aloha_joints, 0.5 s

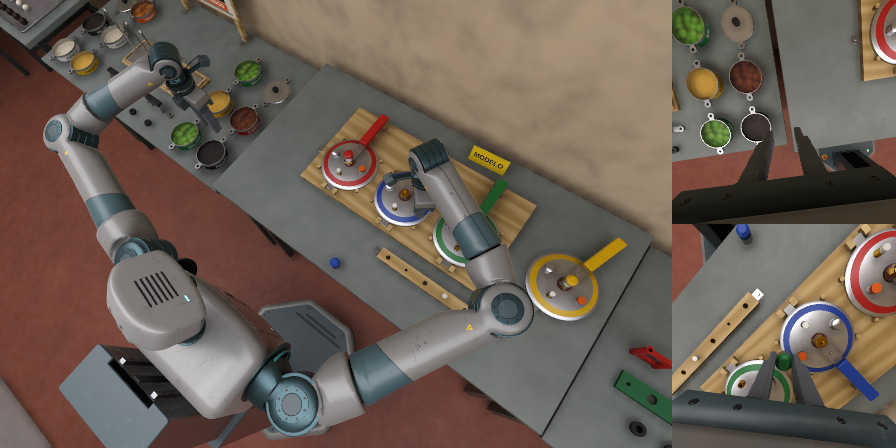R joints 93 33 -82 96 -87 99 117, 627 -162 970, -1 0 -100, 80 60 0, 28. L joints 110 79 -92 111 -80 104 -147, 475 501 1030, 1 -1 -100, -1 -100 1, 38. Torso joints 641. Base. Camera 216 -345 1961, 22 32 -92, 61 -78 -12
[1.922, 1.373, -1.601, 1.929, -1.389, 1.820, -2.573, 0.29, 1.616, 0.577, -1.438, 1.679, -1.513, 1.724, 2.035, 0.22, 0.641, 0.000, 0.000, 0.000]

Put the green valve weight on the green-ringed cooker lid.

[1.922, 1.374, -1.601, 1.929, -1.389, 1.820, -2.575, 0.29, 1.610, 0.742, -1.432, 1.528, -1.551, 1.741, 1.716, 0.00, 0.641, 0.000, 0.000, 0.000]
